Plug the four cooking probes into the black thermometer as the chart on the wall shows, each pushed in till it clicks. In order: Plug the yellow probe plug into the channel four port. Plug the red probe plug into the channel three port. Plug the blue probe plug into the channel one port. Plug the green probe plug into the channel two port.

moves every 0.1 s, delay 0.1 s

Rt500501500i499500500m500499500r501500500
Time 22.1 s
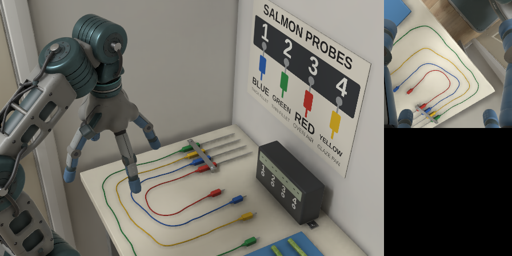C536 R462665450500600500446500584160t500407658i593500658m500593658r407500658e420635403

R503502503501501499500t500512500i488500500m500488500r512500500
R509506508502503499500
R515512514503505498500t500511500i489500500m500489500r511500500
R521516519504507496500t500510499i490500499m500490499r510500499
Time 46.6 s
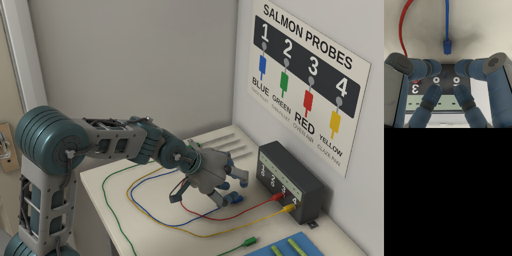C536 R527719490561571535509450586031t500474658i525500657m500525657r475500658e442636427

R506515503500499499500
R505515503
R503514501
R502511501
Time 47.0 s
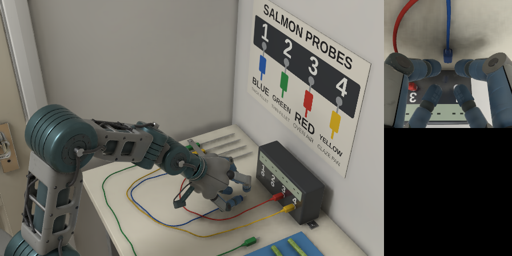C536 R529725492561570536507450586031t500474658i525500657m500525657r475500658e446637430

R501507500
R500505500t500505500i495500500m500496500r505500500
R500504500
R500503500t500505500i495500500m500496500r506500500
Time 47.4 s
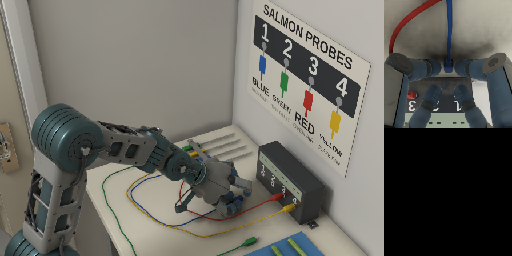C536 R529728492562570536507450586028t500477658i524500657m500523657r476500658e447638431

R500502500t500505500i495500500m500496500r506500500
Rt500500499i501500500m500496500
Rt500502499i498500499m500499499r502500499
Rt500509495i486500493m500489494r512500493
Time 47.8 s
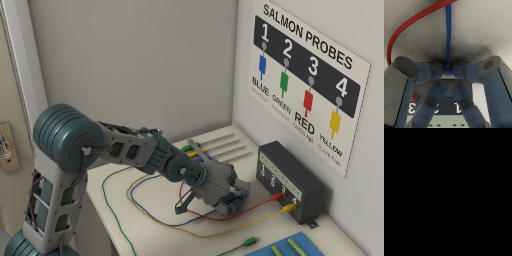C536 R529729492562570536507450586020t500480658i521500658m500519657r483500658e447638432

Rt500515492i477500487m500480488r520500487
Rt500517491i474500485m500478487r522500486
Rt500515492i476500486m500485491r515500491
Ri475500486m500485491r514500491
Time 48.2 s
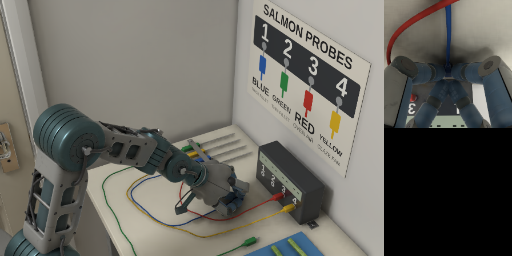C536 R529729492561570536507450586009t500483656i519500656m500510652r492500652e447638432

Rt500515492i475500485
R500497500r515500490
R500493500
R500486502
R502480505499501501500
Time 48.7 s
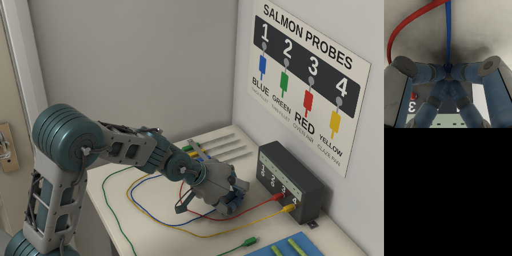C536 R529727492561570536507450586009t500482656i518500656m500510652r492500652e446637431

R506479512
R512481520499502501500
R516489521499503501500
R516497520499503501500
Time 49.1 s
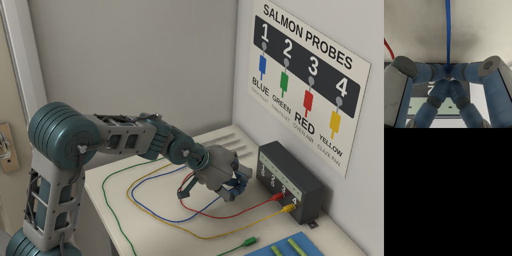C536 R533719498561572534510451586009t500482656i518500656m500510652r492500652e447638435

R513503513
R509504508500501500500
R505502503
R502501501
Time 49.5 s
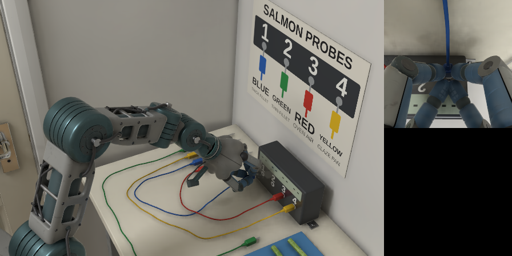C536 R538720503561573532513452587009t500482656i518500656m500510652r492500652e450640440

hold
hold
R502501501
R504503503t500516491i472500483m500483489r517500489
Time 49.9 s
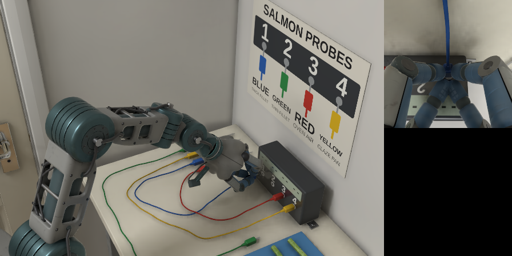C536 R538720503561572532513451587009t500482656i518500656m500510652r492500652e451640440

R505503504t500518490i471500481m500481487r518500487
R506502504i470500481r519500487
R507500504501500499500
R507499504
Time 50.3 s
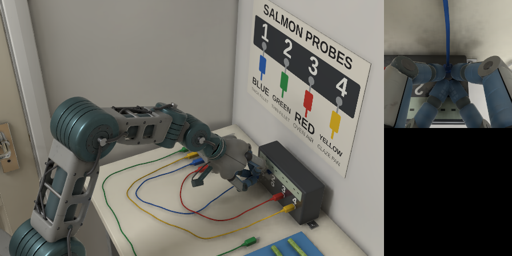C536 R541721504562572532512451586008t500483656i518500656m500510652r493500652e453641442

R508500504501500498500
R509500505501500497500
R510501505502500497500
R511499505502500497500
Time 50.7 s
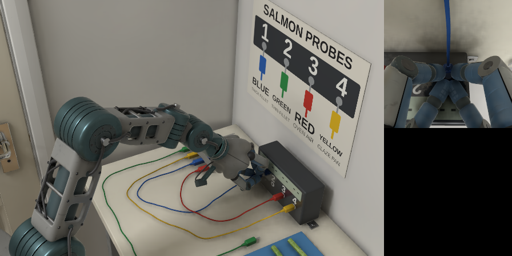C536 R542721505563570533511450586008t500483656i518500656m500510652r493500652e454642443

R510500505
R507499504501500498500
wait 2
R506500503t500510495i484500492m500490494r510500494
R504500502t500499500i499500500m500499500r501500500
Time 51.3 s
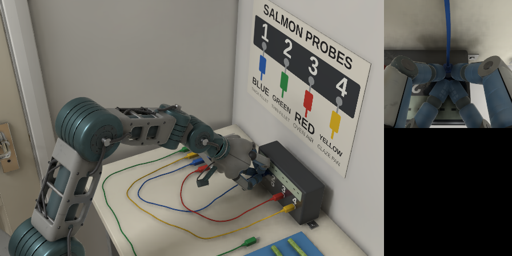C536 R543721506564570533511449586009t500483656i518500656m500510652r492500652e454642443

R503500501t500498500i502500500m500502500r498500500
R501500500t500496500i504500500m500504500r496500500
R500500500t500493500i507500499m500510501r489500501
R498501499t500491501i508500500m500513503r486500503
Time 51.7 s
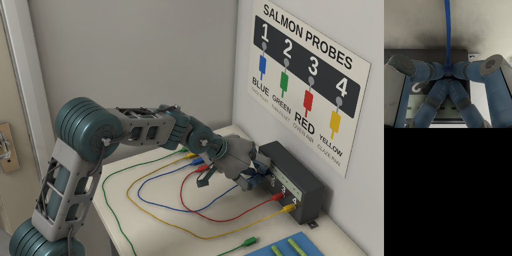C536 R543721506564569534510449585016t500478656i523500657m500513652r488500652e454642443

R494500497i508500500m500516505r485500504
R492499495t500497501i503500501m500516506r484500505
R490495492m500515505r486500504
R489491486t500503501i497500501m500505503r496500502
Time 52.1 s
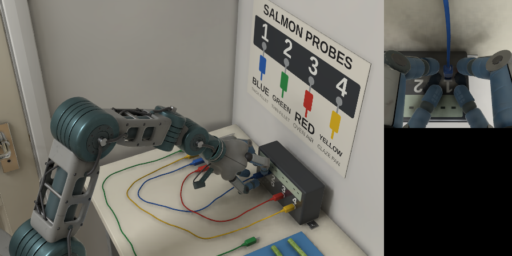C536 R540720504565568534510449585039t500471657i529500657m500530657r471500657e451640440

R489488476t500499500i500500501m500499500
R489489466t500505498i492500497m500488496r511500497
R491491458499499501500t500502500i498500500m500494499r504500500
R492493454t500505499i493500497m500492497r507500497
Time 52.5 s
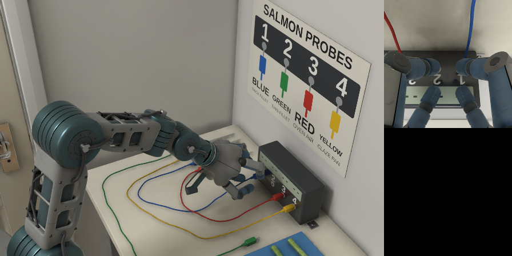C536 R536716491565569534510449585031t500475656i524500656m500525656r476500656e445636429

R494496452t500508497i487500495m500488495r511500495
R495498452500499501500t500501499i498500499m500498499r503500499
R496501451500499502500t500497501i505500502m500504502r496500502
R497503452t500495503m500508504
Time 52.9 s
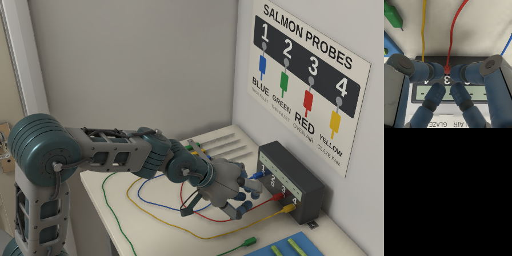C536 R533715470563569534510449586023t500478655i520500655m500520655r480500655e439634415

R497505459500499501500t500497502i506500503
R497507467
R497508479499499501500
R497508488
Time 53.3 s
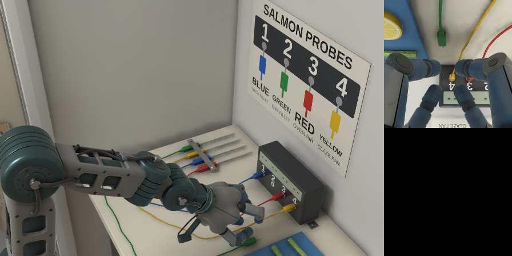C536 R532718456562570535509450586031t500475657i526500658m500525657r475500657e436634408

hold
hold
R500500500
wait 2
R502506501
